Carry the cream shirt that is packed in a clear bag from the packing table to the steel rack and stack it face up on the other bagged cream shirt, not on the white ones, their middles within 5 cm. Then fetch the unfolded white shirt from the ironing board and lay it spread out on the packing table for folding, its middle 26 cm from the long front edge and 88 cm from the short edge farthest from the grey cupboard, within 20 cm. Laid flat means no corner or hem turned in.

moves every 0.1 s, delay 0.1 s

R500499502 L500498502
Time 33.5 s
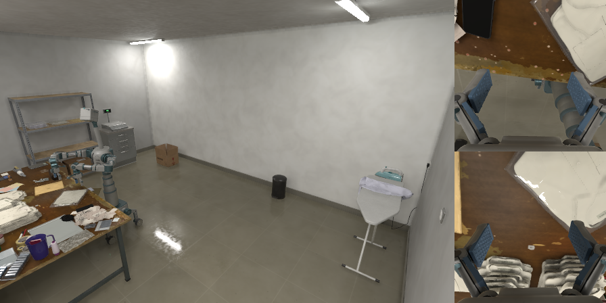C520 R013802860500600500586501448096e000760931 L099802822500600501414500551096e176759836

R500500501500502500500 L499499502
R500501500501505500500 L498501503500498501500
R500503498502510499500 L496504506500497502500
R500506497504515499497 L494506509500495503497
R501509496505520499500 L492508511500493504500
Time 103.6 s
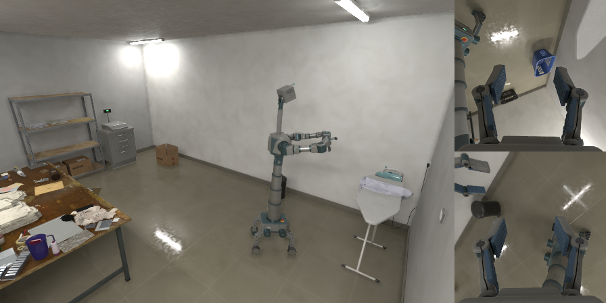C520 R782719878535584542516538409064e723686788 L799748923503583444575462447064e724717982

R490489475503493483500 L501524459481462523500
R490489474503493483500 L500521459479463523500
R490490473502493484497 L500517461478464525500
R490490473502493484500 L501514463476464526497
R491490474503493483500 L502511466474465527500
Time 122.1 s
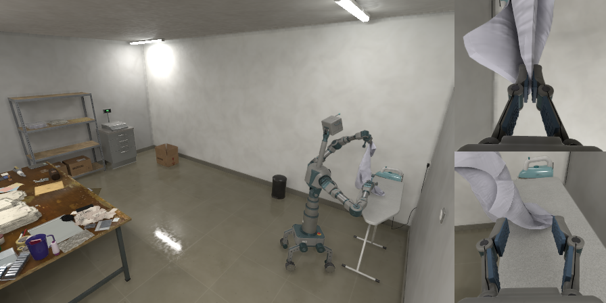C520 R859772773567517573574500432058e770789680 L878695845565557550439499579002e799706871

hold
hold
hold
hold
hold
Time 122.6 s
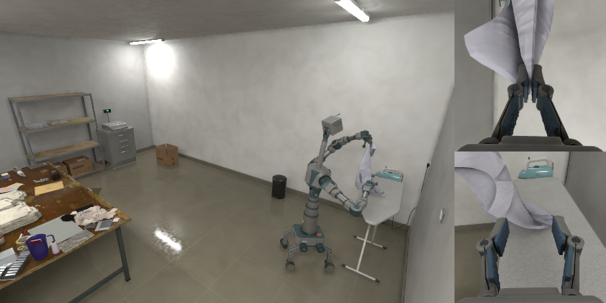C520 R859772773567517573574500432058e770789680 L878695845565557550439499579002e799706871

B498500499
B493501496
B487502491
B480503486
B474504482
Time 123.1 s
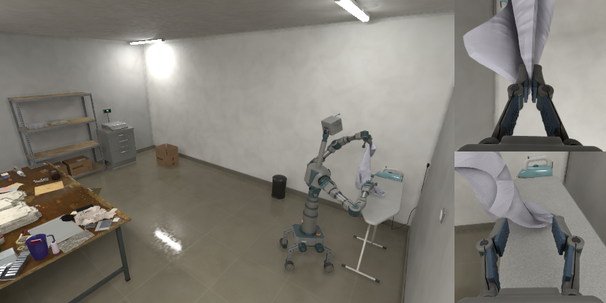C520 R856773772567517572573501431058e765789680 L876695843565557550440499580002e797706870

B467505478
B461506474
B456507470
B451508467
B446509463
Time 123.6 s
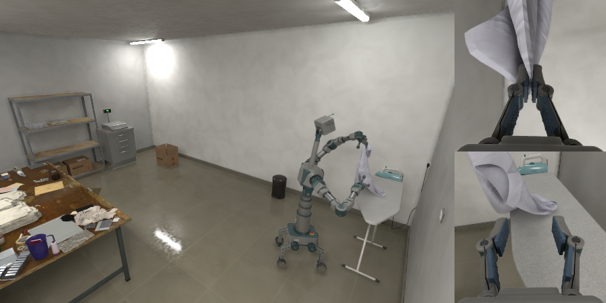C520 R833773765574517565566500425058e735789682 L859695835569557544447499585002e783706869

L497499503 B441510460
B438511458
B435512456
B433513454
B430513453
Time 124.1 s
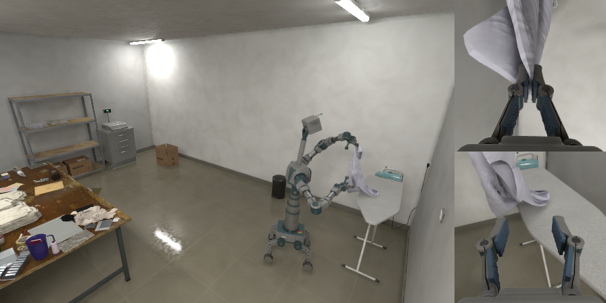C520 R792772759583517554554500416058e683789691 L828695824575557533461499592002e759706869

B429513452
B428513451
B428513451
B429513451
B430513452
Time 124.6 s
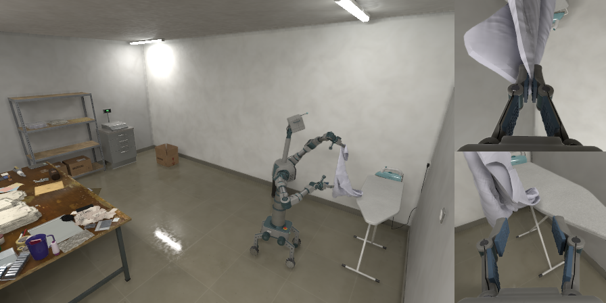C520 R743772760591517538538500408058e623789713 L790695818580557519478499598002e730706875

B432512453
B434512455
B437511457
B440510459
B444510461
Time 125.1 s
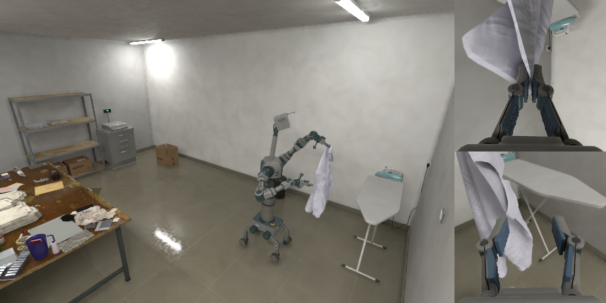C520 R697772769596517521521500402058e571789744 L753695818582557504495499600002e704706884

B448509465
B453508468
B459506472
B465506476
B470505480
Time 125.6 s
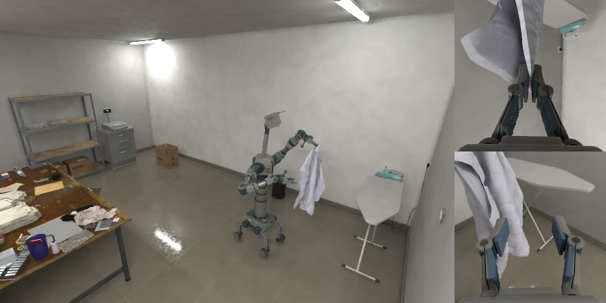C520 R664772781598517508509500400058e536789772 L726695822582557493508499600002e686706894

B477504484
B483502489
B490501493
hold
hold
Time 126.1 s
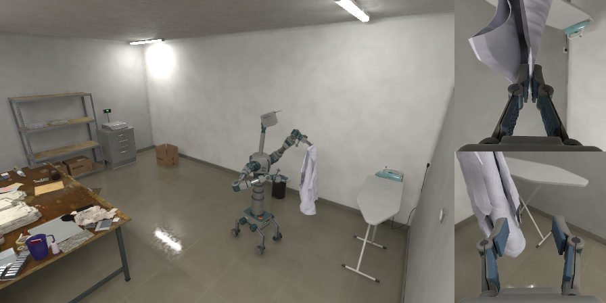C520 R651772788598517503503500400058e522789786 L715695825581557489514500599002e679706898

hold
hold
hold
hold
L500499502
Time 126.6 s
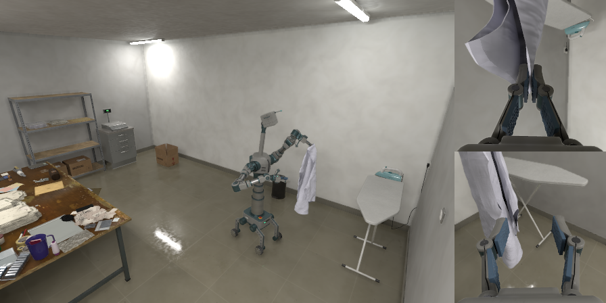C520 R651772787598517503503500400058e522789786 L715695824581557489514499599002e679706898

hold
L500499502
hold
hold
hold
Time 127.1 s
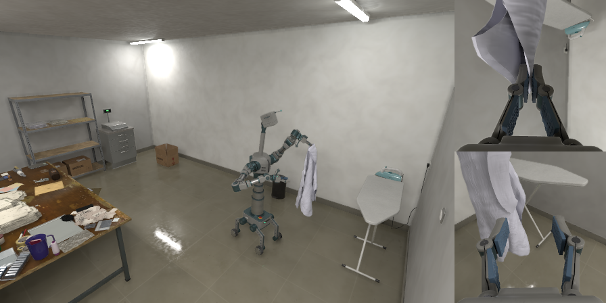C520 R651772787598517503503500400058e522789786 L715695824581557489514499599002e679706898

hold
hold
hold
hold
hold
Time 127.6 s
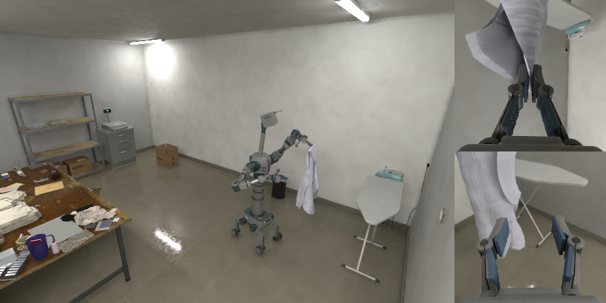C520 R651772787598517503503500400058e522789786 L715695824581557489514499599002e679706898

hold
hold
hold
hold
hold
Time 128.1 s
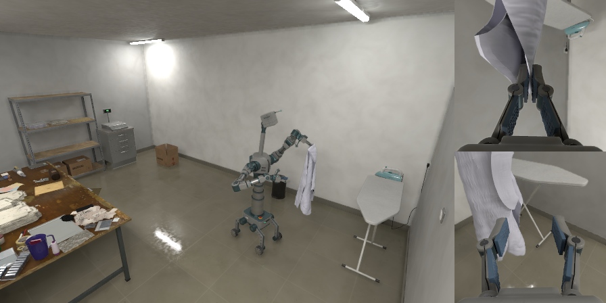C520 R651772787598517503503500400058e522789786 L715695824581557489514499599002e679706898

hold
hold
hold
hold
hold
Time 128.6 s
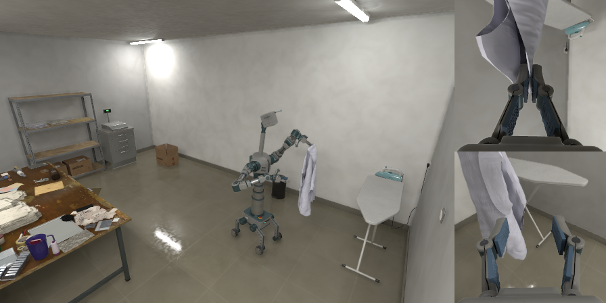C520 R651772787598517503503500400058e522789786 L715695824581557489514499599002e679706898

hold
hold
hold
hold
hold
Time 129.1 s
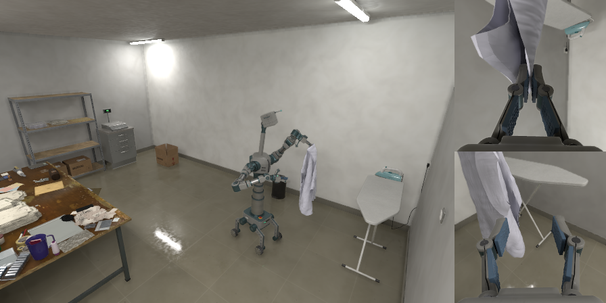C520 R651772787598517503503500400058e522789786 L715695824581557489514499599002e679706898

hold
hold
hold
hold
hold
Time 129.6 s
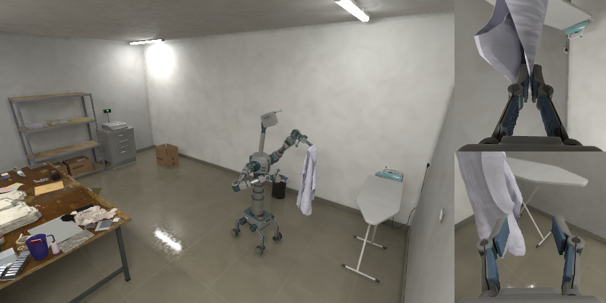C520 R651772787598517503503500400058e522789786 L715695824581557489514499599002e679706898

hold
hold
hold
hold
hold
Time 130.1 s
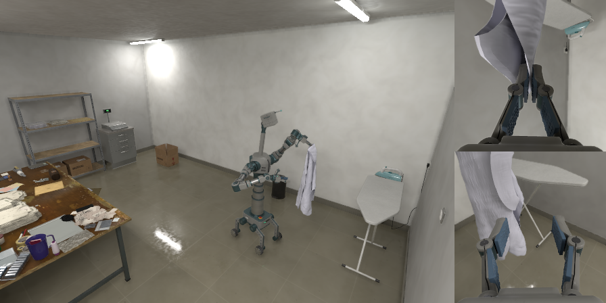C520 R651772787598517503503500400058e522789786 L715695824581557489514499599002e679706898

hold
hold
hold
hold
hold
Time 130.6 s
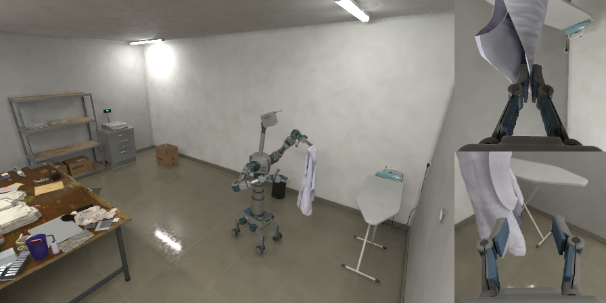C520 R651772787598517503503500400058e522789786 L715695824581557489514499599002e679706898

hold
hold
hold
hold
hold
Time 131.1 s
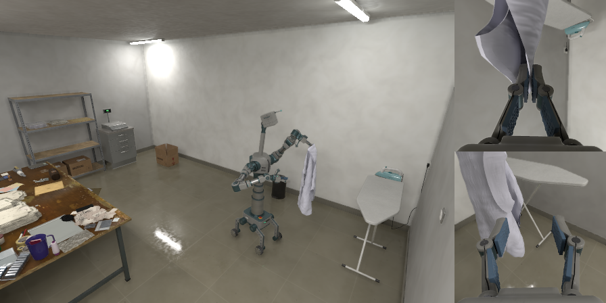C520 R651772787598517503503500400058e522789786 L715695824581557489514499599002e679706898

hold
hold
hold
hold
hold
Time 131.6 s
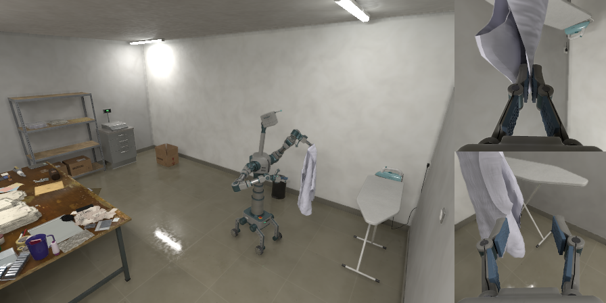C520 R651772787598517503503500400058e522789786 L715695824581557489514499599002e679706898

hold
hold
hold
hold
hold
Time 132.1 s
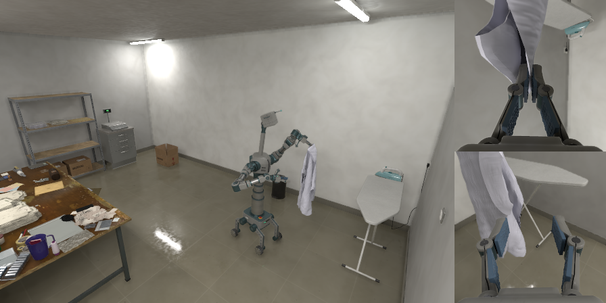C520 R651772787598517503503500400058e522789786 L715695824581557489514499599002e679706898

hold
hold
hold
hold
hold
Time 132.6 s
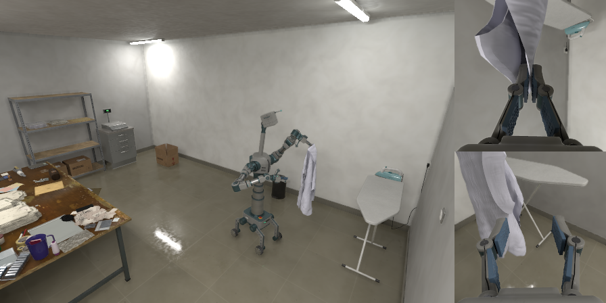C520 R651772787598517503503500400058e522789786 L715695824581557489514499599002e679706898

hold
hold
hold
hold
hold
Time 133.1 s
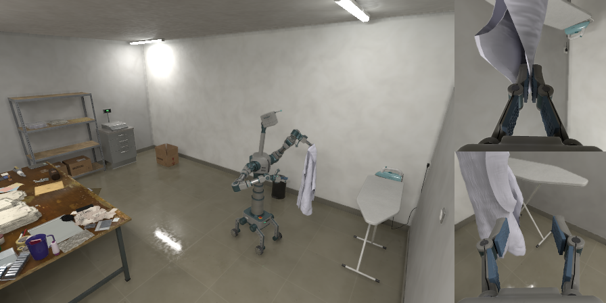C520 R651772787598517503503500400058e522789786 L715695824581557489514499599002e679706898

hold
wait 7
R501501502 L500499501500501500500
R502505503 L500499500500503500500
R504509504500499500500 L500500498500505500500
R505514505 L501500497500506500500
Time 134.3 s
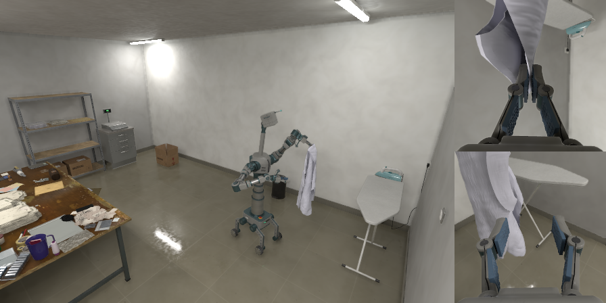C520 R651774787598517503503500400058e522790786 L715695824581557488516499599002e679706899

R507519505500499500500 L501501495500509500500
R508524506500498500497 L501501492499511500500
R510528507500498500500 L502501491499513500500
R511531507500498500500 L502502490500514500500
R511532507500498500500 L501502490500514500500
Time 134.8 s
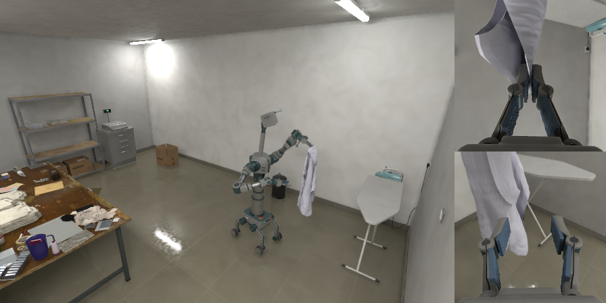C520 R655786789598517506506500400055e524796786 L715696819578557474533499595002e684707901

R510532507499498500500 L501502489500514500500
R510531507499498500500 L501502489500515500500
R510531507500498500497e509513501 L501502490499514500500
R511532507500498500500e510512501 L501502490499514500500
R511531507500498500496e511514502 L501502490500514500500
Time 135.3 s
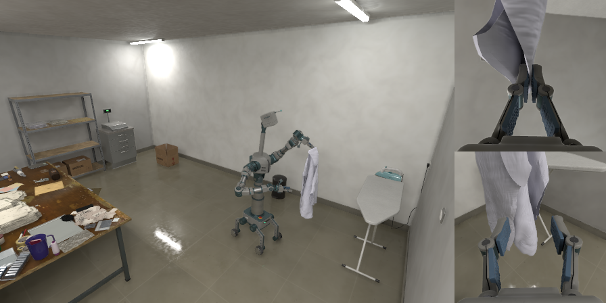C520 R661804792598517510510500401055e528804788 L716698812568557454556499583002e691710904

R510531507e511512502 L501502489500515500500
R510532507500498501500e512511501 L501502489500515500500
R510532506499498501497e513510501 L501502490499514500500
R511531506 L500502490499514500500
R510529506500499500500 L500501491500513500500
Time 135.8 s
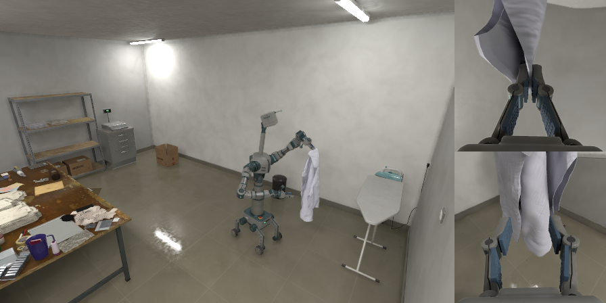C520 R667823795597517514515500401050e534811789 L716700805554557438576500565002e697714905

R508527506500498500500 L501501492500512500500
R507521505 L500501493499510500500
R506516504499499501500 L500501496499508500500
R504510503 L499499498500506500500
R502506503 L500499500
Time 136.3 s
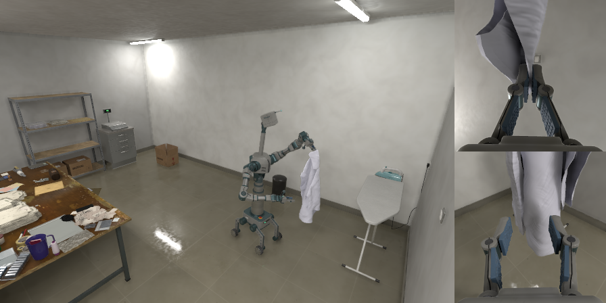C520 R672836797597517517517500402050e539819792 L717702800540557428588500548002e700718904

R500502502500500500500 L499499501500501500500
hold
L500498502
hold
hold
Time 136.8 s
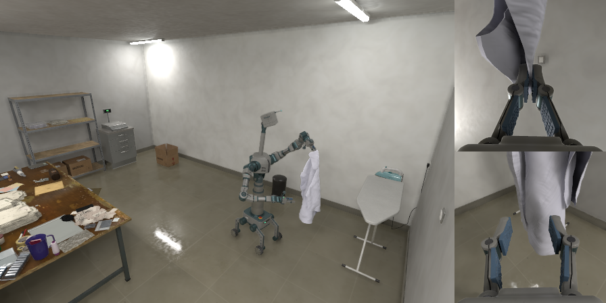C520 R672838797597518517518500402050e539821793 L717702799538557427589500546002e700718903

hold
hold
hold
hold
hold
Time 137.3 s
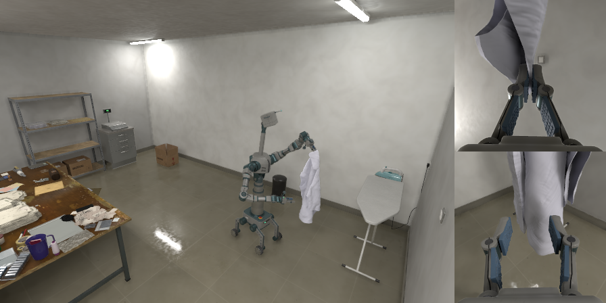C520 R672839797597518517518500402050e539821793 L717702799538557427589500546002e700718903

hold
hold
hold
hold
hold
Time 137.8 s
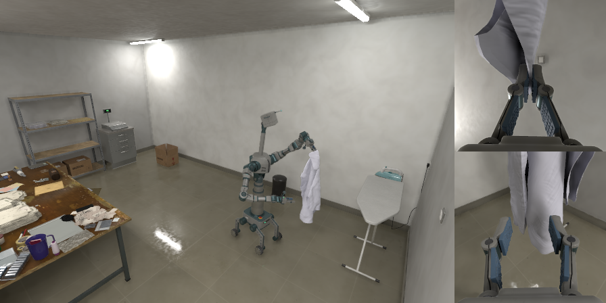C520 R672838797597518517518500402050e539821793 L717702799538557427589500546002e700718903

hold
hold
hold
hold
hold
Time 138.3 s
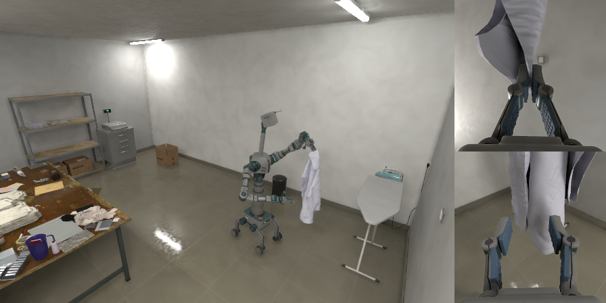C520 R672839797597518517518500402050e539821793 L717702799538557427589500546002e700718903

hold
hold
hold
hold
hold
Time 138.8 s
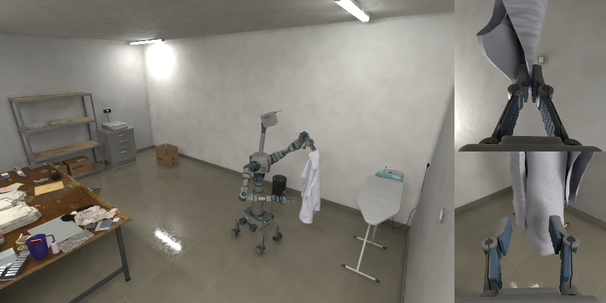C520 R672839797597518517518500402050e539821793 L717702799538557427589500546002e700718903

hold
hold
hold
hold
hold
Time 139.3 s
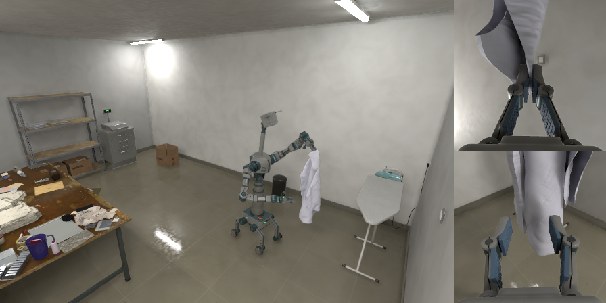C520 R672839797597518517518500402050e539821793 L717702799538557427589500546002e700718903

hold
hold
hold
R504498504
R508499506
R514500509
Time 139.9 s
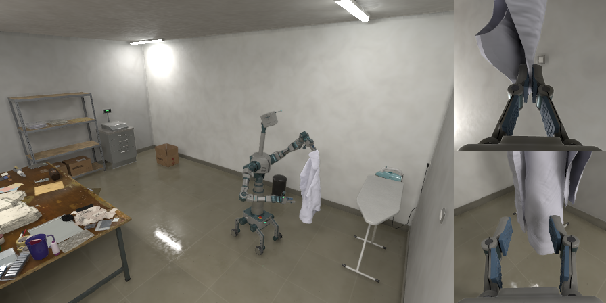C520 R673839798597518517518500402050e540821793 L717702799538557427589500546002e700718903

R518501513
R524500516e525508501
R527501518500499499500e527520510
R525502517e526521512
R521501515e523516511
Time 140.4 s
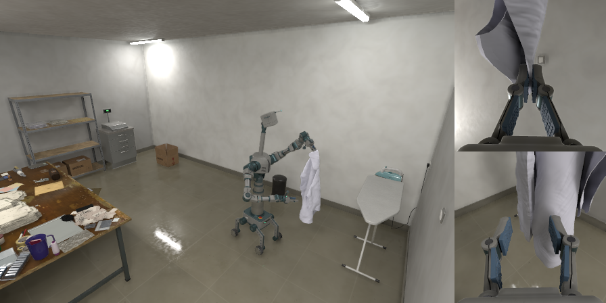C520 R684840804597517518518500402050e551824793 L717702799538557427589500546002e700718903

R515500511e517511508
R509500508e511506505
R504499504e506502502
Re503500500 L499498502
hold
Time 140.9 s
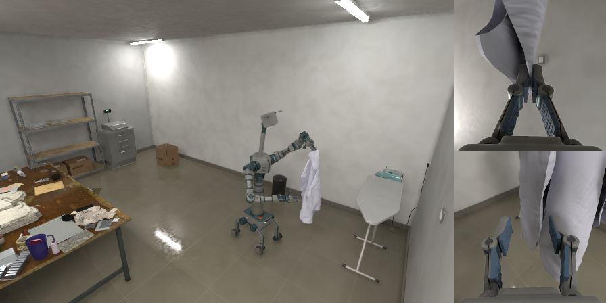C520 R691841808597517518518500402050e558830797 L717702800538557427589500546002e700718903

hold
hold
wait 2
R498497501
hold
R499498502
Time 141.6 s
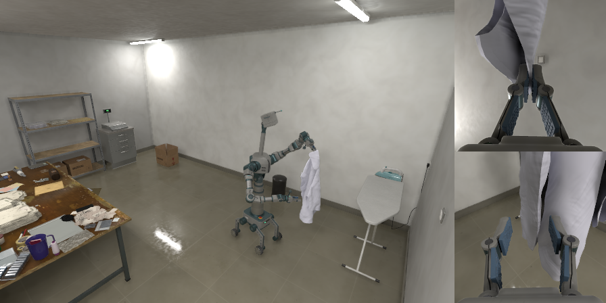C520 R691841808597517518518500402050e558830797 L717702800538557427589500546002e700718903

hold
hold
R502498502
R504498503
R507498503
R511499504
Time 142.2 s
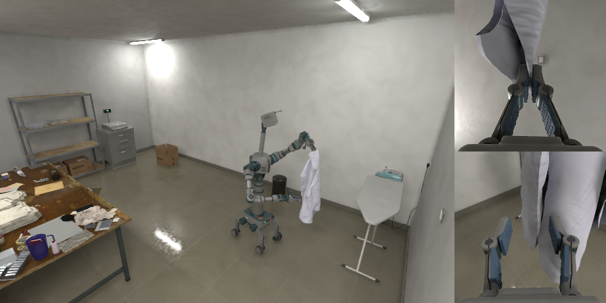C520 R692841808597517518518500402050e559830798 L717702800538557427589500546002e700718903

R514499505
R516499505
R516499505
R516499505
R515499504
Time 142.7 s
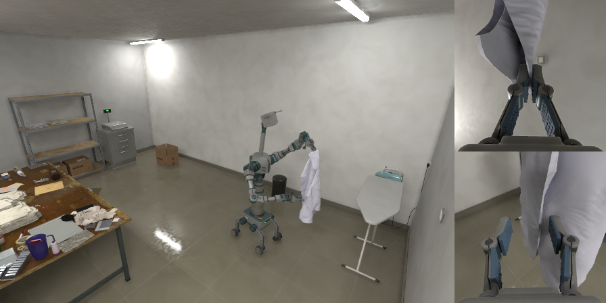C520 R701842810597517518518500402050e566832799 L717702800538557427589500546002e700718903

R513499504499500500477
R510499504
R506499503
R503498502
hold
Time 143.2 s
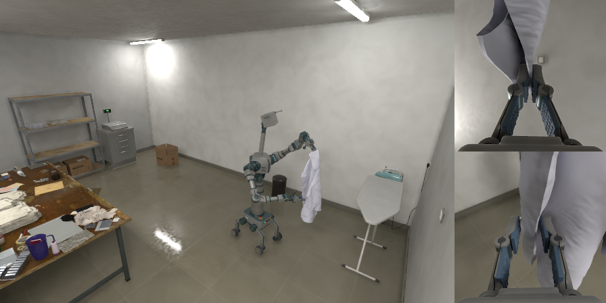C520 R707842811597517518518500402027e573832801 L717702800538557427589500546002e700718903

hold
R499498502500500500482
hold
hold
hold
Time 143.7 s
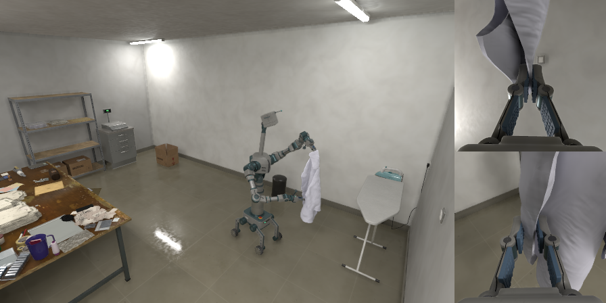C520 R707842811597517518518500402008e573832801 L717702800538557427589500546002e700718903

hold
hold
hold
hold
hold
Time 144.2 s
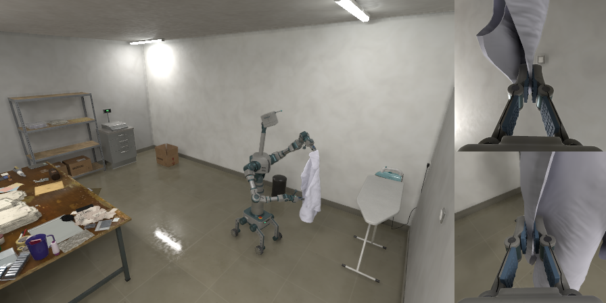C520 R707842811597517518518500402007e573832801 L717702800538557427589500546002e700718903

hold
hold
hold
hold
hold
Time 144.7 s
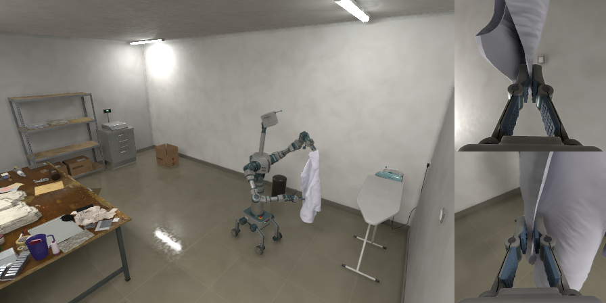C520 R707842811597517518518500402007e573832801 L717702800538557427589500546002e700718903

hold
hold
hold
hold
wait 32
R499498501500501500495
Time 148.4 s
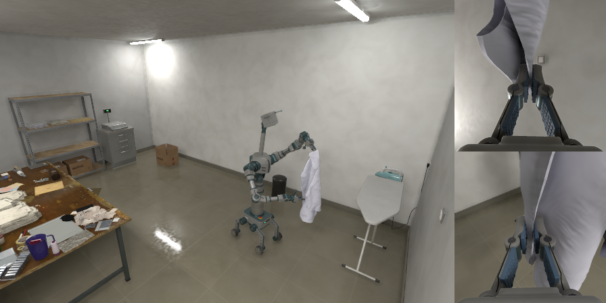C520 R707842811597517518518500402007e573832801 L717702800538557427589500546002e700718903

hold
R499498502
hold
hold
hold
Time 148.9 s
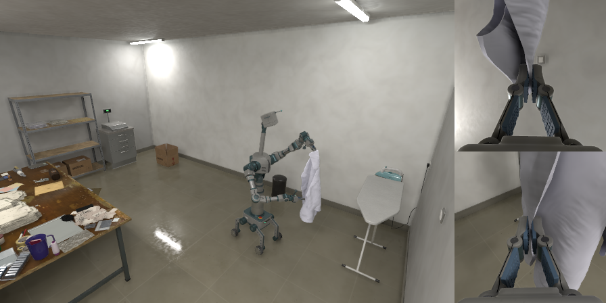C520 R707842811597517517517500402002e573833802 L717702800538557427589500546002e700718903

hold
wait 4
R494499500500498502500 L500500505500498501500
R487501497499497505500 L501503510502494503500e498497503
R476503493498496509500e485480480 L502506518504489506500
R467504490497494512500e479475476 L503510525505485509500
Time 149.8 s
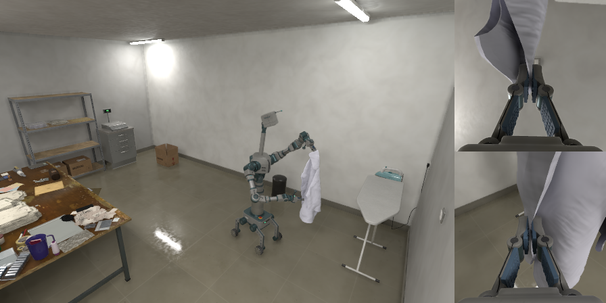C520 R703843810595522519520500402002e571831799 L718704802540560431586502551002e700718904

R458505486496492515500 L506514531506481511500
R453505483496491517500 L509520535507478513500
R451502480496490517500 L510523538508478513500
R451499480496490517500 L510524539508479513500
R452495479496491517500 L511527539508479512500
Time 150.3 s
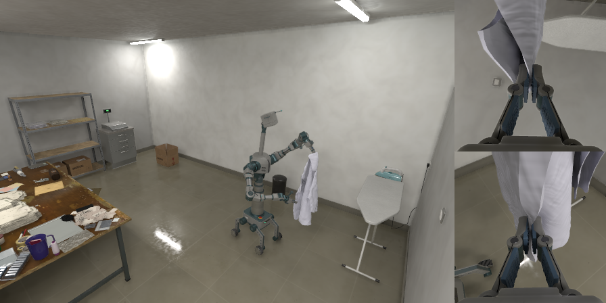C520 R680846800582549530534501406002e556817788 L722714819547576455560510579002e702717910

R453492479497491517500 L512531539508479512500
R454488478497491516500 L511534539507480512500e512506515
R455484478496492516500 L511536538507480511500e508500521
R456481479496492515500 L509538537507481511500e506499521
R459479481497492515500 L507539535506481511500e506501519
